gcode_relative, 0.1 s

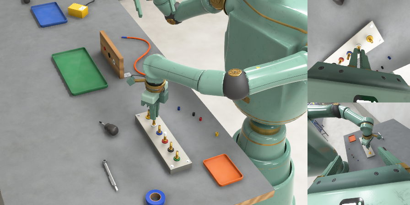R 304 -329 343, 32 82 -48, 94 -35 2, 110. L 452 -129 74, 1 0 -100, -89 -45 0, 9. Camera 1264 975 1238, -46 -63 -63, -81 58 1

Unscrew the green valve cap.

T2 G91 G1 X0.0 Y0.0 Z0.0 A0.0 B0.0 C0.0 S23.7
